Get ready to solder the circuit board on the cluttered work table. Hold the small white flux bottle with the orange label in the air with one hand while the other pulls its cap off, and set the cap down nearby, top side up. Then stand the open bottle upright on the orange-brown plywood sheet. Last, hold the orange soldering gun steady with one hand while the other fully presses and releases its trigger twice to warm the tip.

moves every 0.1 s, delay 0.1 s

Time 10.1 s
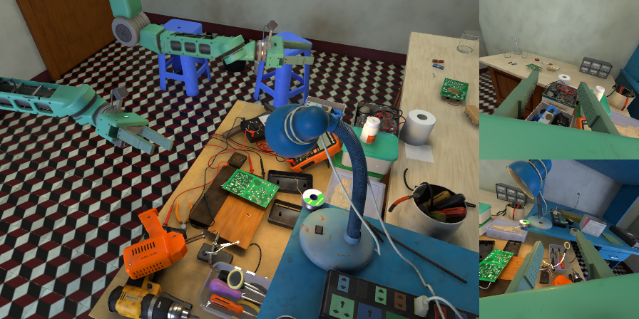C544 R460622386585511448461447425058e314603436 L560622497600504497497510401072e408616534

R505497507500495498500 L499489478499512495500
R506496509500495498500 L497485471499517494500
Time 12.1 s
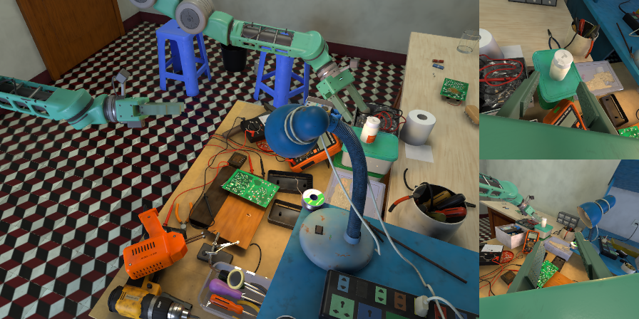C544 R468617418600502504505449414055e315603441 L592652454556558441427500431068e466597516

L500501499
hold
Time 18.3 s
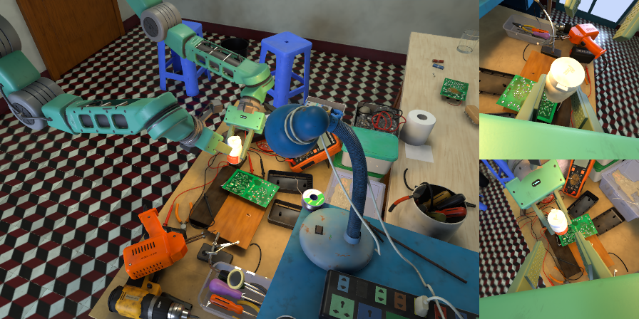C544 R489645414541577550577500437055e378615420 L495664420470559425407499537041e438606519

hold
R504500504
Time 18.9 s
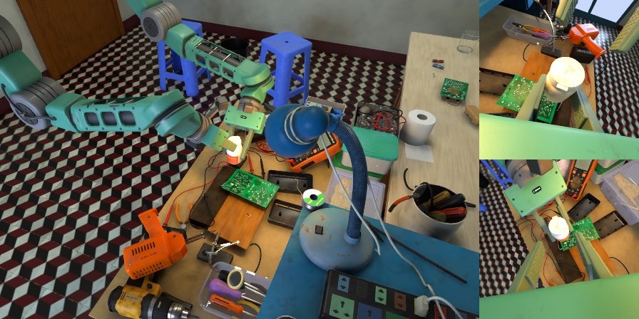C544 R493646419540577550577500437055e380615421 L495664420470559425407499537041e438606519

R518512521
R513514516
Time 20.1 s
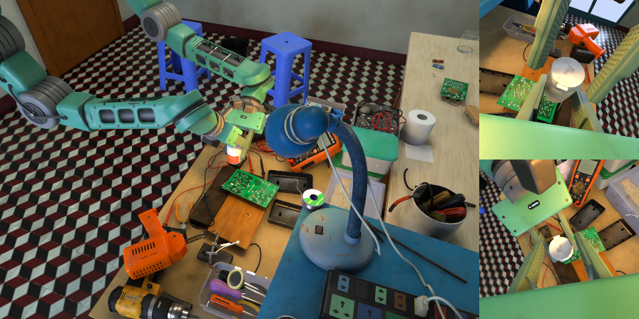C544 R500652427541576550577500437055e383615421 L495664420470559425407499537041e438606519

hold
hold
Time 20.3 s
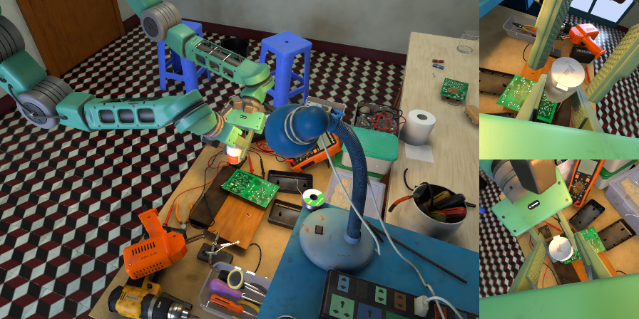C544 R500652427541576550577500437051e383615421 L495664420470559425407499537041e438606519

hold
hold
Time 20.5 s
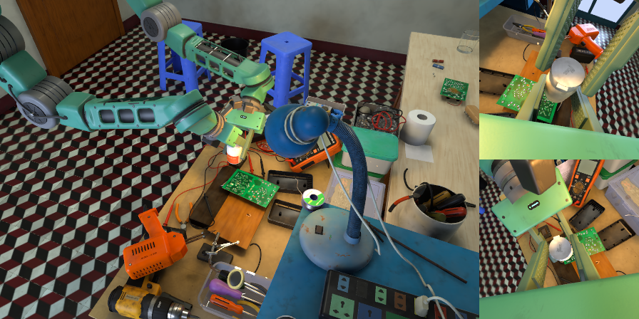C544 R500652427541576550577500437038e383615421 L495664420470559425407499537041e438606519

hold
R500500500500500500492
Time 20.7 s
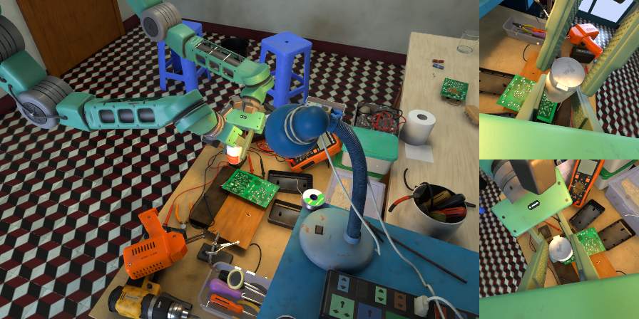C544 R500652427541576550577500437037e383615421 L495664420470559425407499537041e438606519

hold
hold
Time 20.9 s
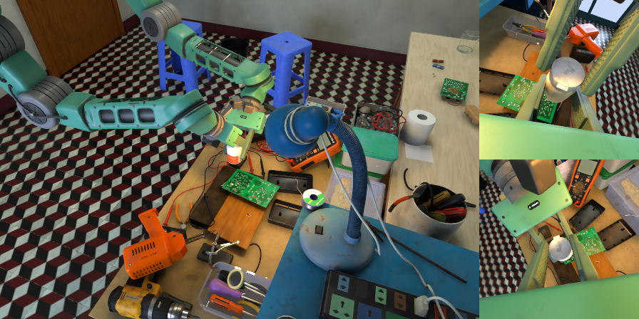C544 R500652427541576550577500437037e383615421 L495664420470559425407499537041e438606519

R500497500
R500493500
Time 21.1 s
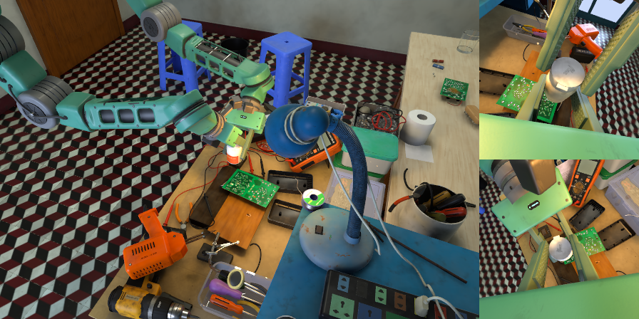C544 R500652427541576550577500437037e383615421 L495664420470559425407499537041e438606519

R500488500
R500486500
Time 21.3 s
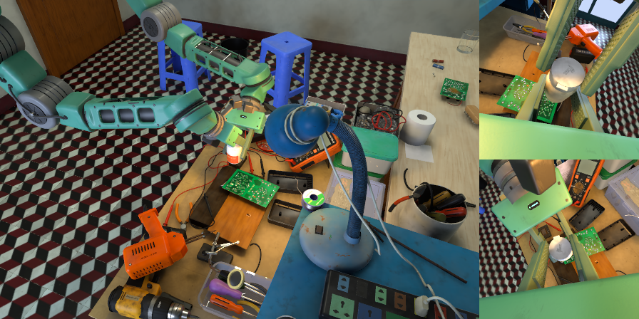C544 R500651427541576550577499436037e383615421 L495664420470559425407500537041e438606519

R500485499
R500480499
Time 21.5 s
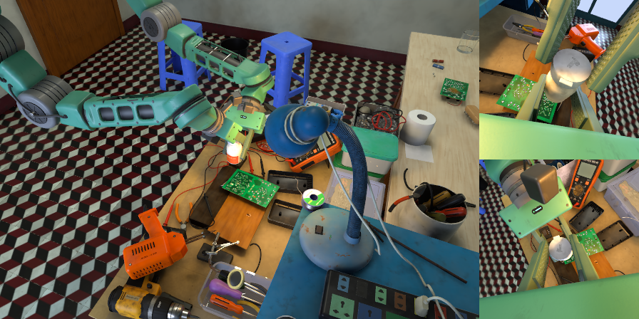C544 R500648427541576550577500436037e384615421 L495664420470559425407499537041e438606519

R499482489500504501500
R497493470500510501500
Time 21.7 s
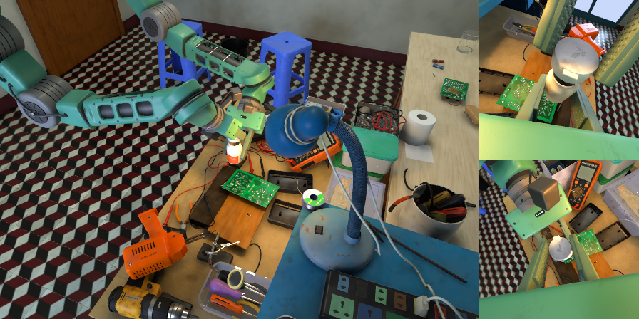C544 R500644427541576550577500436037e384614421 L495664420470559425407499537041e438606519

R496508456500515500500
R496522452500519500500
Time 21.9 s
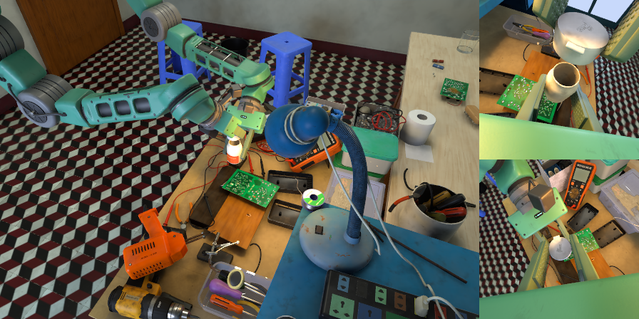C544 R500642422543577547574500432037e384614420 L495664420470559425407499537041e438606519

R497534460500521500500
R499545472500521500500
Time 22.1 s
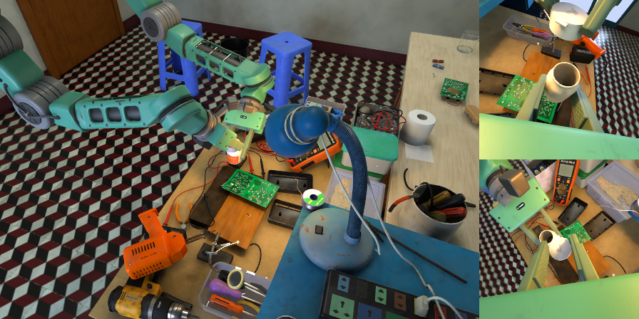C544 R499646413549576542565500424037e381615420 L495664420470559425407499537041e438606519

R501552483499521499500
R501556488499521499500
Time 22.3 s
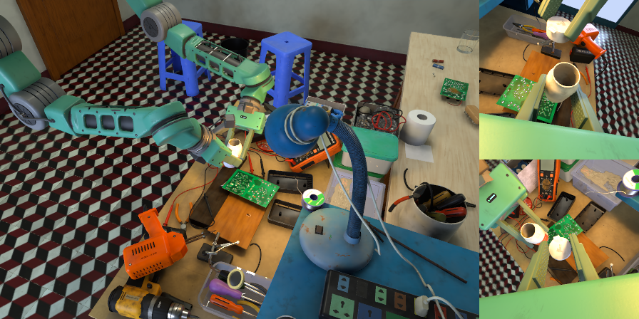C544 R499654407554576535554501416037e378616421 L495664420470559425407499537041e438606519

R501557490499521500500
R501556491499520500500
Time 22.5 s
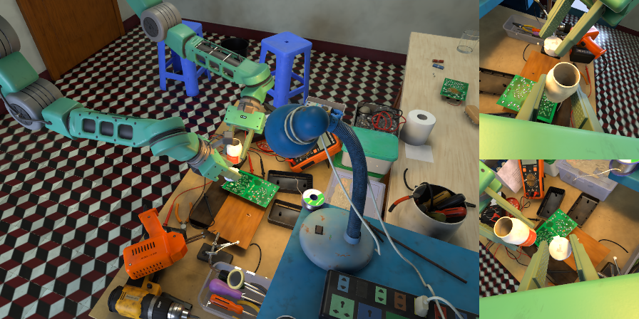C544 R499664404559576527541500409037e374617423 L495664420470559425407499537041e438606519

R501555493499517500500
R500551495500512499500
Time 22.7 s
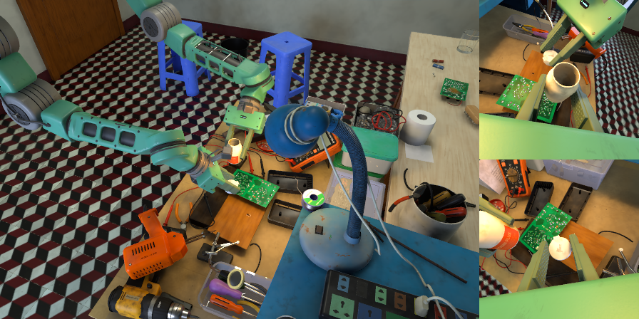C544 R499675402561577519529500404037e372618424 L495664420470559425407499537041e438606519

R500542497500507499500
R500532499
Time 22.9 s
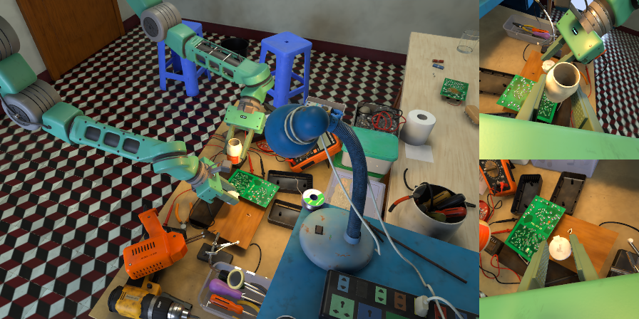C544 R499685401563576513520500402037e372619424 L495664420470559425407499537041e438606519

R501520500
hold
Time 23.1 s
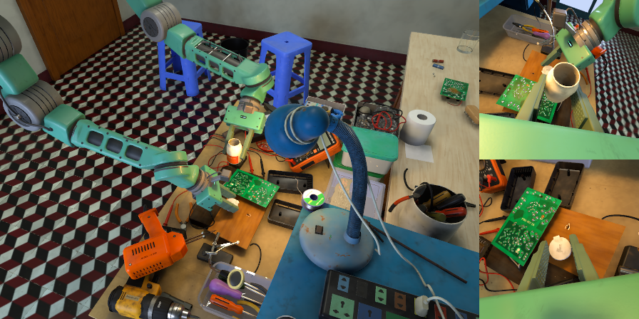C544 R499692401564576511517500402036e372619424 L495664420470559425407499537041e438606519

R500503500
hold
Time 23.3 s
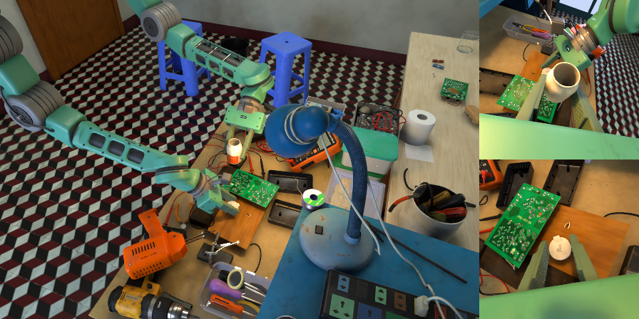C544 R499695401564576511517500402036e373619424 L495664420470559425407499537041e438606519

hold
R500500500
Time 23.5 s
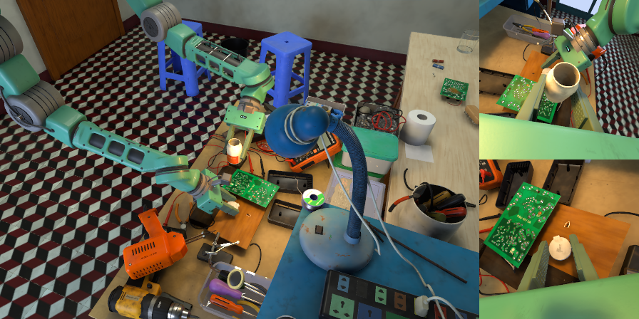C544 R499695401564576511517500402036e373619424 L495664420470559425407499537041e438606519

R500502500
R500504500
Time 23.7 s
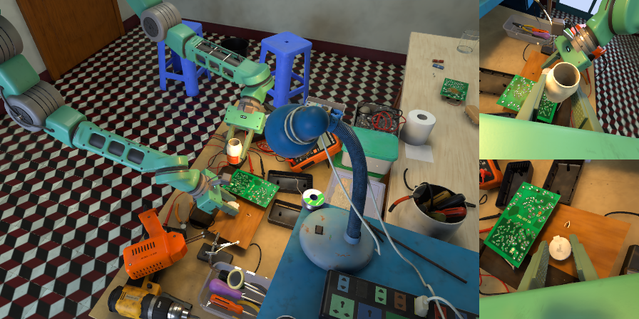C544 R499695401564576511517500402036e373619424 L495664420470559425407499537041e438606519

R500505500
R500505500
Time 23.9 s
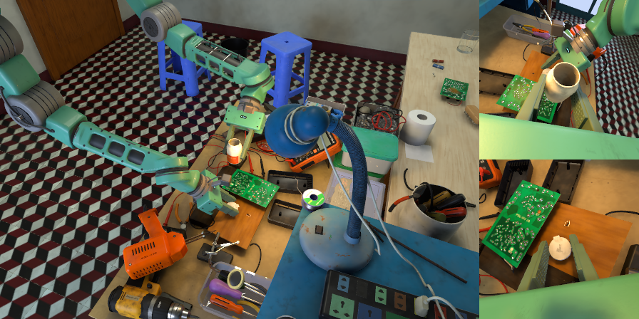C544 R499696401564576511518500402036e373619424 L495664420470559425407499537041e438606519

R500505500
R500505500
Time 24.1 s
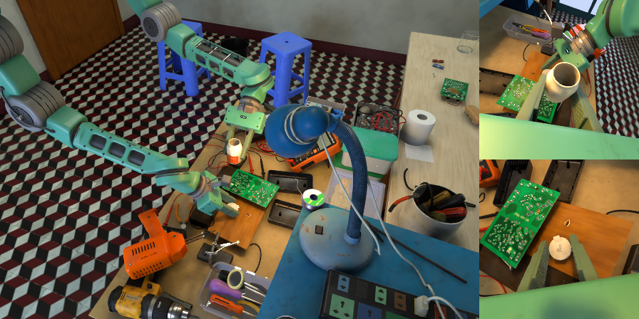C544 R499697401564576511517500402036e374619423 L495664420470559425407499537041e438606519

R500505500
R500500500
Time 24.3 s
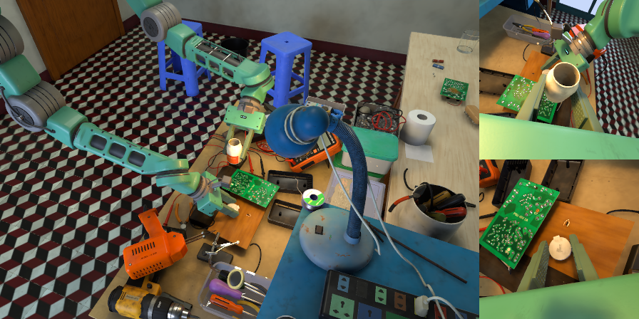C544 R499697401564576511517500402036e374619423 L495664420470559425407499537041e438606519

R499500501
hold
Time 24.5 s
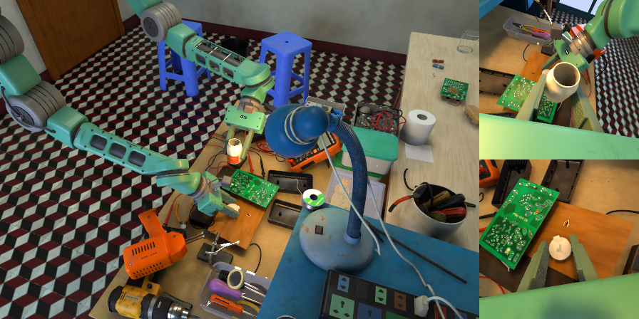C544 R499697401564576511517500402036e374619423 L495664420470559425407500537041e438606519

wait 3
R500500501500500500510
hold
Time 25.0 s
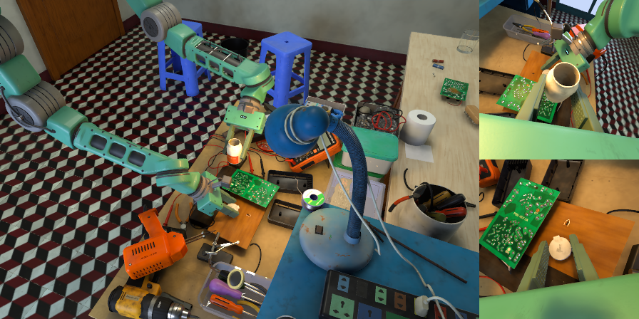C544 R499697401564576511517500402036e374619423 L495664420470559425407499537041e438606519

hold
hold
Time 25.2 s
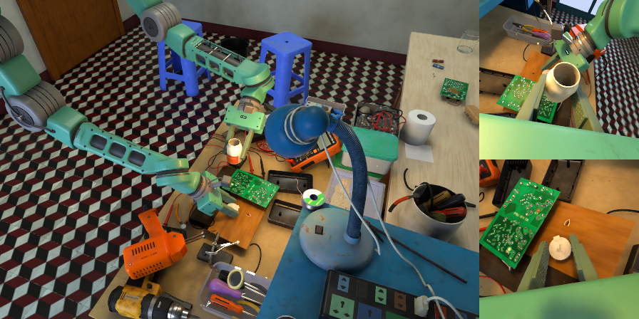C544 R499697401564576511517500402036e374619423 L495664420470559425407499537041e438606519

hold
hold
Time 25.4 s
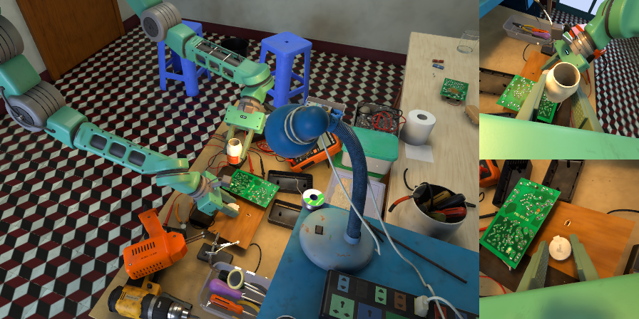C544 R499697401564576511517500402040e374619423 L495664420470559425407499537041e438606519

hold
R498494499
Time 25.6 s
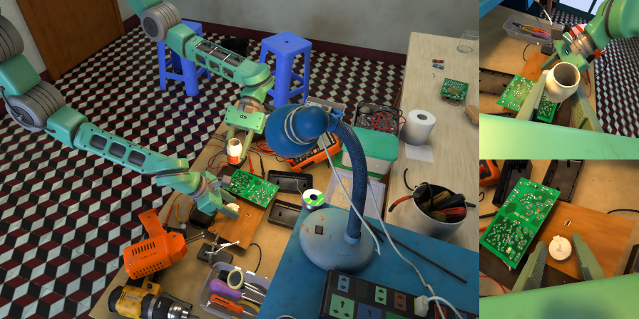C544 R499697401564576511517500402047e374619423 L495664420470559425407499537041e438606519

R496487499
R491477498
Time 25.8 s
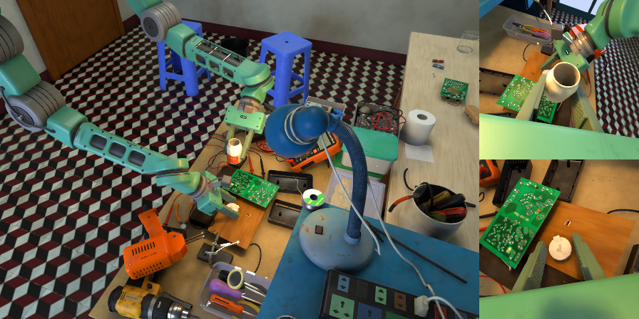C544 R499697401564576511517500402047e373619424 L495664420470559425407499537041e438606519

R486468498
R480460497 L501502494500498500500
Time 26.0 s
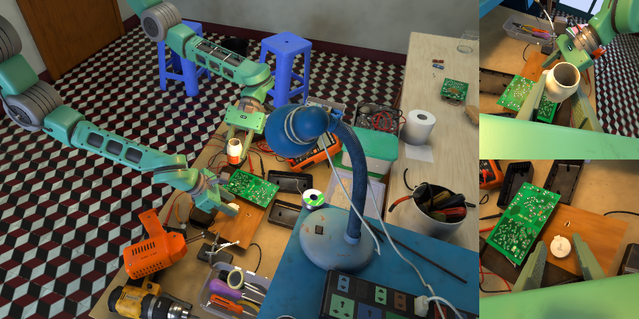C544 R498693401564576511517500402047e371619424 L495664420470559425407499537041e438606519

R475456495 L502506487500495500500
R469457492 L504511475500490500500
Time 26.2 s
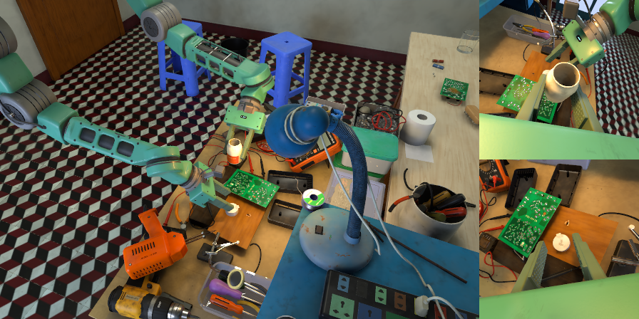C544 R494685400564576511517500402047e366619426 L496664419470559425407499536041e438606519

R466459488500499500500 L505515464500486499500
R462468481500498500500 L507519455500482499500
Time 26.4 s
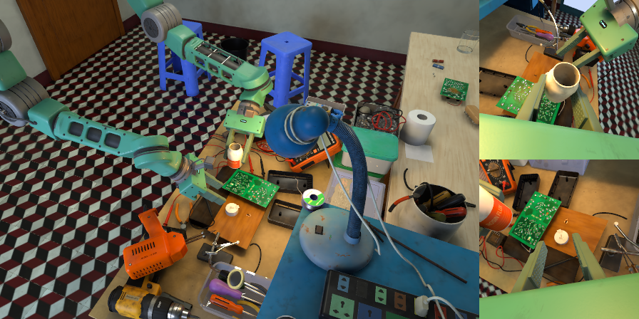C544 R488676399564576511517500402047e361618428 L496666415474559423405499531041e439606518

R460478473500497499500 L508521450500480499500
R458490467501496498500 L509523448500479499500
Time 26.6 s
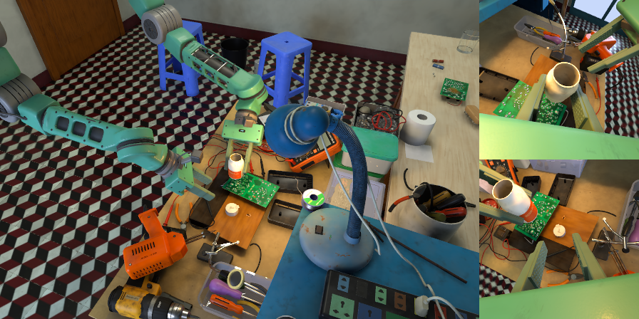C544 R481669396564576511518499402047e356617431 L497670407483559421402499520041e439607516

R458498464501495498500 L508523450500480499500
R459501463500495498500 L507528458500483499500
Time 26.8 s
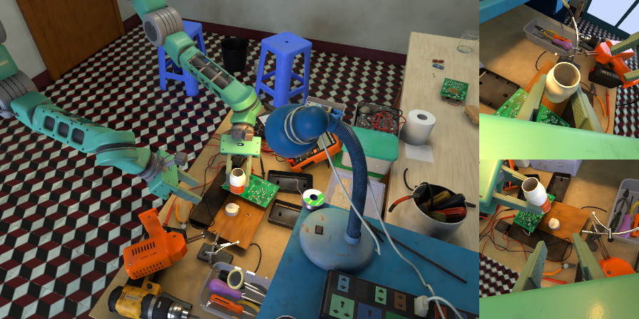C544 R473666389565575513521500402047e354616434 L499674397494559419400500507041e441607512

R460502463500495498500 L506532469500488499500
R460502464500495498500 L504534482500493500500
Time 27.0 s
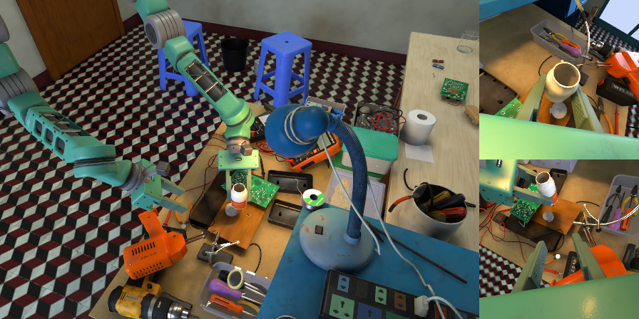C544 R465667382565574516524499403047e354616436 L501679388504559419400500495041e443607507

R459503464501495498500 L502533491
R459502463500496498500 L500526496
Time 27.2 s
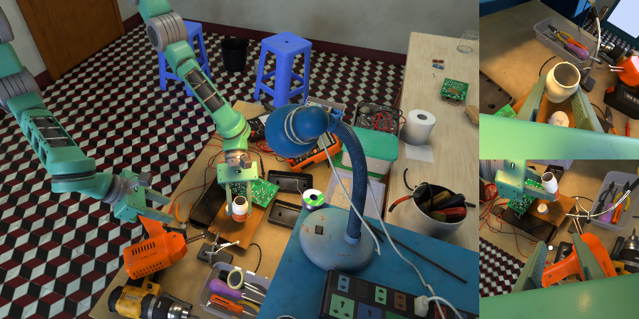C544 R457667375566573518527499404047e356616437 L502686383508559420401500490041e445607503

R460502463500496499500 L500518498
R462502465500496499500 L500510499
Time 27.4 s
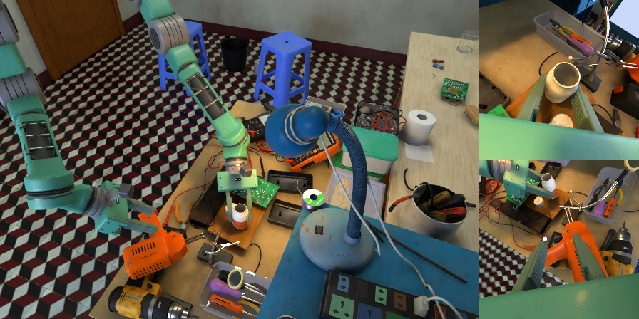C544 R449667368566572520530499405047e359616436 L502692383509559420401500489041e447608500

R466501468500496499500 L500509500
R473502475500497499500
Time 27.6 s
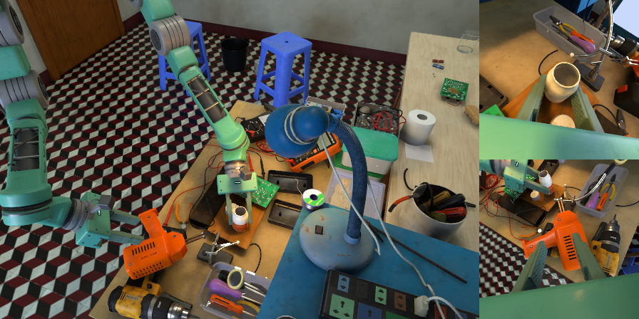C544 R441668361567571522533499406047e362617433 L502694382509559420401500489041e448608499

R481501483500498500500 L500502500
R489501491500498500500
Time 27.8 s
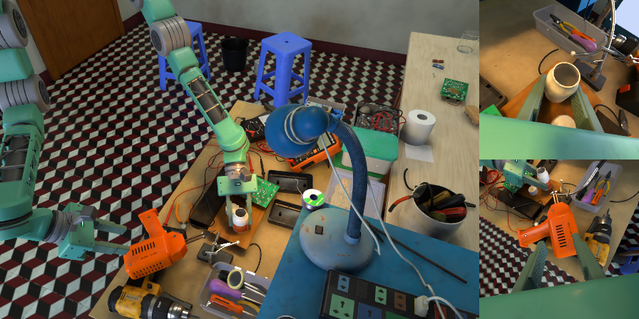C544 R435668355567570524535498406047e363617430 L502695382509559420401500489041e448608498

R496500496
hold
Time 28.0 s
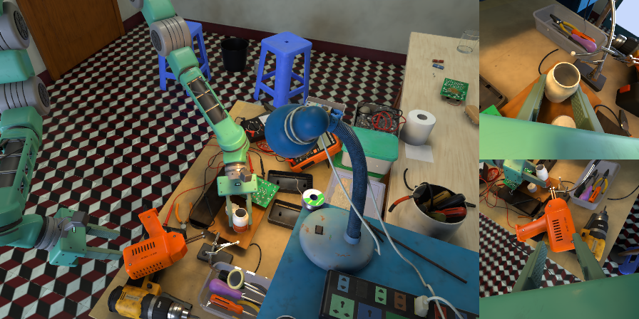C544 R433668353567570525536498407047e364617428 L502695382509559420401500489041e448608498

hold
hold
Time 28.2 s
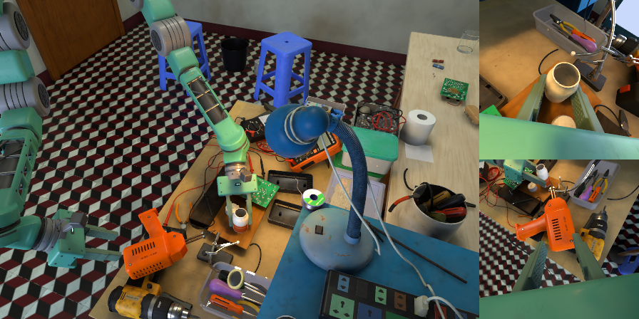C544 R433668353567570525537498407047e364617428 L502695382509559420401500489041e448608498

R500500500501500500540 L500502501500500500516
R500500500501500500540
R500500500500500500540
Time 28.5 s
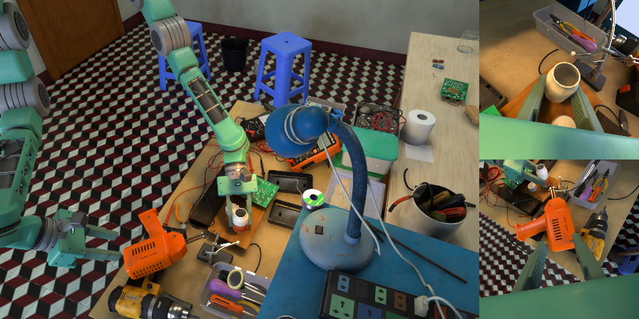C544 R433668353567570525537499407047e364617428 L502695382509559419401500489041e448608498

R500500500499500500540
R499500501500500500540
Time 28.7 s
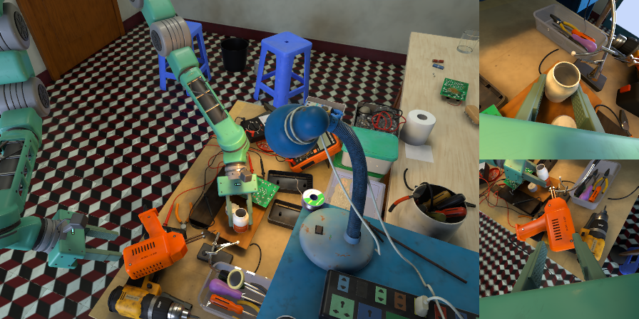C544 R433668353567570525537499407047e364617427 L502695382509559420401500489046e448608498

R500500500500500500540 L500499500
R500500500500500500538
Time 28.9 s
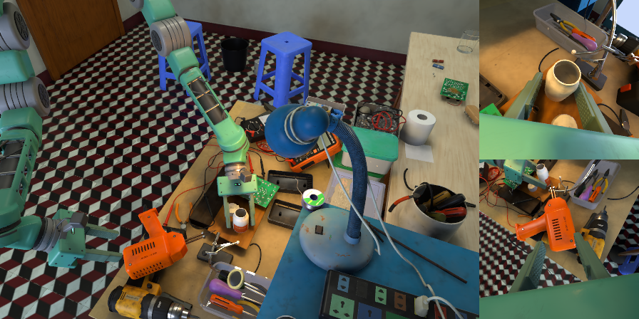C544 R432668353567570525537499407056e364617428 L502695382509559420401500489057e448608498

hold
hold
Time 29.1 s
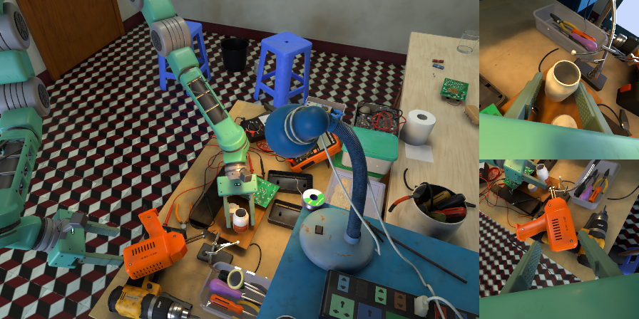C544 R433668353567570525537498407073e364617428 L502695382509559420401500489057e448608498

hold
hold
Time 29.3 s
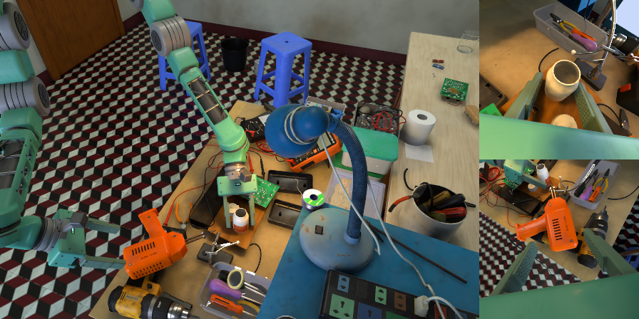C544 R432668353567570525537499407091e364617428 L502695382509559420401500489057e448608498

hold
R501503500 L500498502
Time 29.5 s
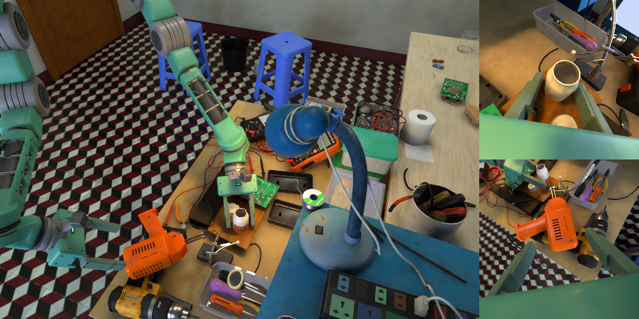C544 R432668353567570525537499407094e364617428 L502695382509559420401500489057e448608498

R504509501 L499492506
R509517503501501500500 L498484513
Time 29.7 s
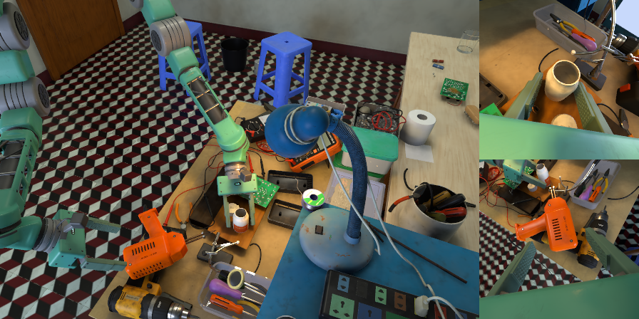C544 R433669353567570525537499407094e364617428 L502695383509559420401500489057e448608498

R514527506 L495474520
R517533508 L491467525
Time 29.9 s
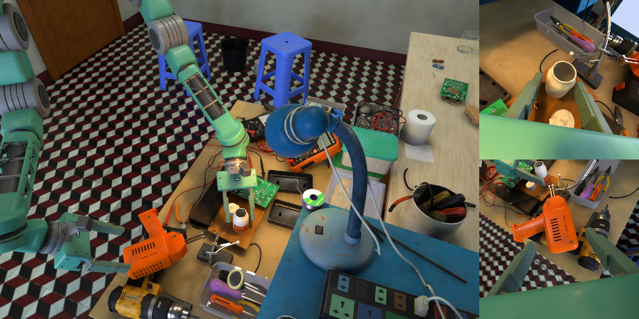C544 R435672353567570525536499407094e364617427 L501691385509559420401500489057e446608501

R519534508 L486462526
R518528506 L485465523
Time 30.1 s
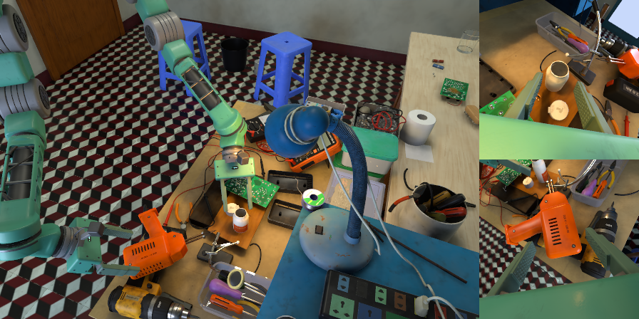C544 R438679355567570526536500407094e365618427 L499684391509559420401500489057e442608508

R515521505 L487472516
R511514503 L492481510
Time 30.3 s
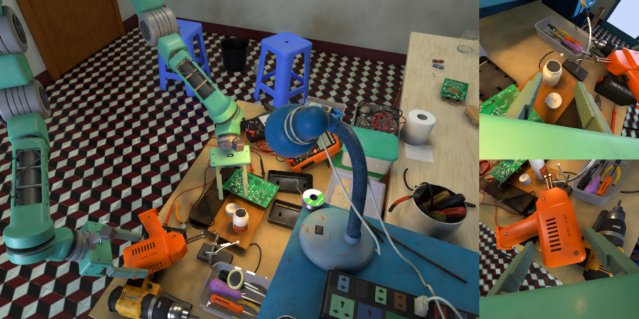C544 R442685356567570526536500407094e365618426 L496677395509559420401500489057e436608515

R506508502 L496491505
hold
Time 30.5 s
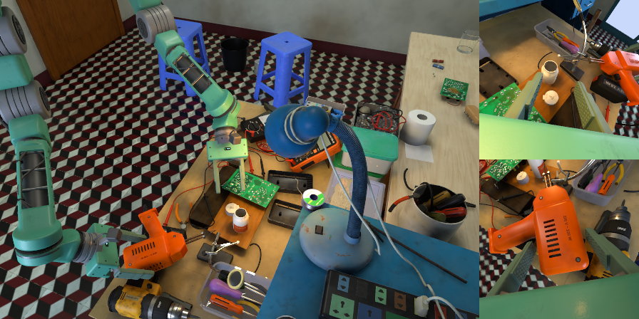C544 R444687357567570525536500407094e365619425 L495674397509559420401500489057e434607518

hold
hold
hold
